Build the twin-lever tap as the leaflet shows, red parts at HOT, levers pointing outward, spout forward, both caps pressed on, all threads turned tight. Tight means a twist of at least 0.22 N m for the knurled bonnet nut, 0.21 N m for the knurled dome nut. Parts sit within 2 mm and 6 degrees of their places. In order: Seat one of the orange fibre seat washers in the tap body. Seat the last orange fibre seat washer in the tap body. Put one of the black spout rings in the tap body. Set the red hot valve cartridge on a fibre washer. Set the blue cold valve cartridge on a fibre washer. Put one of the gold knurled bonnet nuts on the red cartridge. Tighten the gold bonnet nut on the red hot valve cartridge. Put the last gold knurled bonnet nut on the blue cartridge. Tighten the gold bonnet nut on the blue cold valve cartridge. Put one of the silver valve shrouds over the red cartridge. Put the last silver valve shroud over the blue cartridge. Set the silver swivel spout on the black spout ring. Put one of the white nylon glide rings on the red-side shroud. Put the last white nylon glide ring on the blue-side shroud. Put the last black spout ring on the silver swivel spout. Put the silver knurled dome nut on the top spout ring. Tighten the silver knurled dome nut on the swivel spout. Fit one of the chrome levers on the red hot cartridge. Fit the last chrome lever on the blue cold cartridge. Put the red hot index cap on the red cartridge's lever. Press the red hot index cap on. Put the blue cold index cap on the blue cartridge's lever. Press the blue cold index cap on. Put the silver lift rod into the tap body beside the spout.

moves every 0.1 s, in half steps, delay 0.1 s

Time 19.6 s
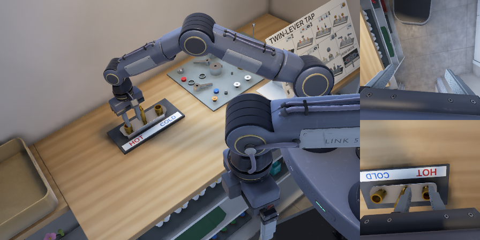C545 R431721469500600500421500439037e499620453 L512650332500600500536500407110e590587324

R606492510
R604498524501496499500
R604500532501494499500
R602502538499494499500
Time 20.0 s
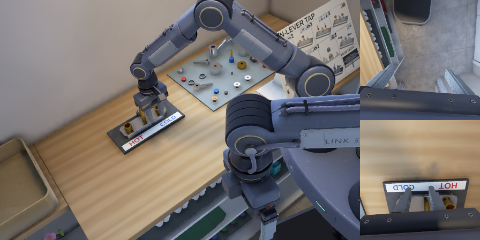C545 R456720473499600501424500435037e511607457 L512650332500600500536500407110e590587324

R599504547499496499500
R592506551500496500500
R588506555501494499500
R587508560
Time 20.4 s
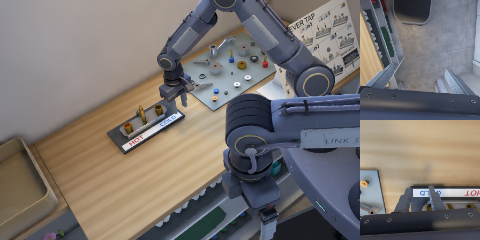C545 R476721484500600500426500432037e521601464 L512650332500600500536500407110e590587324

R582510561500496500500
R581514566500494500500
R577516567
R564518560500496500500
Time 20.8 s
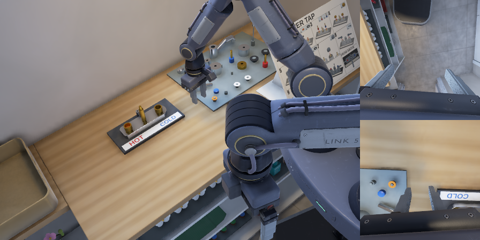C545 R493724498500600500429500430037e527600472 L512649332500600500536500407110e590587324

R554520554500496500500
R538522538
R522522521500498500500
R509512508
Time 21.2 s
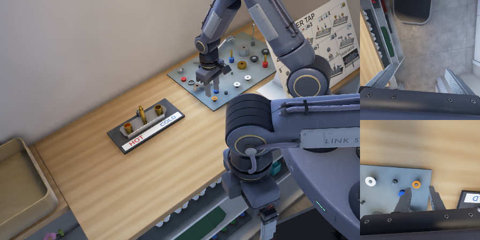C545 R501729507500600500430500428037e528602478 L512649332500600500536500407110e590587324

R506504503
hold
hold
R501512499
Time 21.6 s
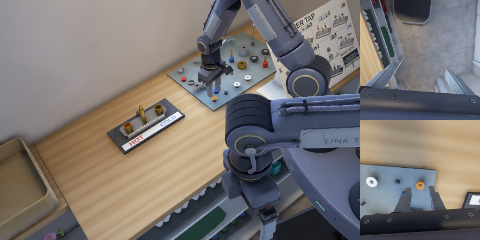C545 R501730507500600500430500428037e528603479 L512650332500600500536500407110e590587324

R501526499
R501532499
R503528500
R503514500
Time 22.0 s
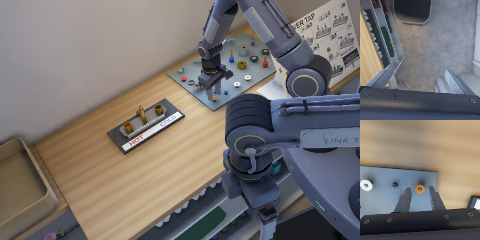C545 R501736507500600500430500428037e524607481 L512650332500600500536500407110e590587324

hold
hold
R503498497500500500481
hold
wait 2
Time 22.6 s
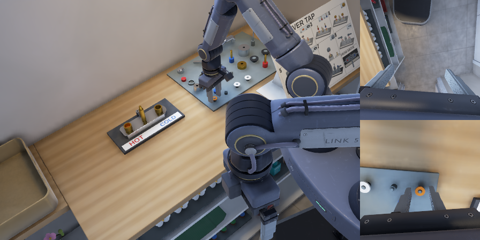C545 R501737507500600500430500428027e524607481 L512649332500600500536500407110e590587324

hold
hold
hold
R503498500500500500496
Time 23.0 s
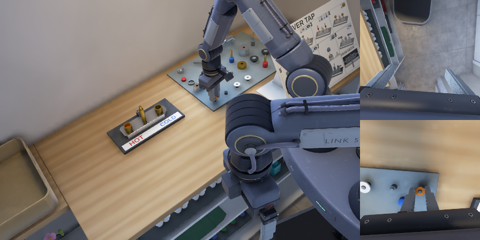C545 R501737507500600500430500428020e524607481 L512650332500600500536500407110e590587324

hold
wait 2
R500482500
R499464499
R486450495500502500500
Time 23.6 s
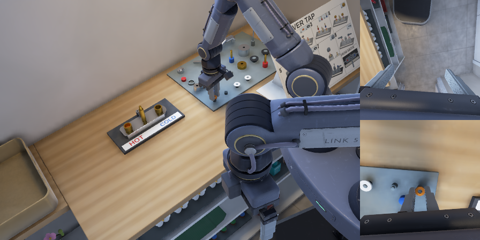C545 R501733507500600500430500428020e526605480 L512649332500600500536500407110e590587324

R467446491500504500500
R439454483500506500500
R417464480500508500500
R406476477500508500500
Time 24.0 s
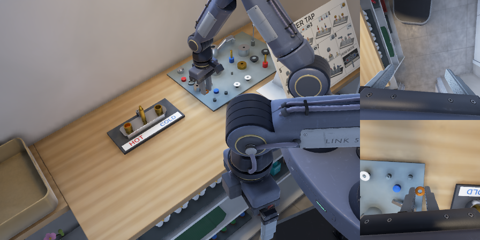C545 R486723503500600500427500432020e525602474 L512650332500600500536500407110e590587324

R403482477500508500500
R403488475500508500500
R402492476501508501500
R402498476501508501500
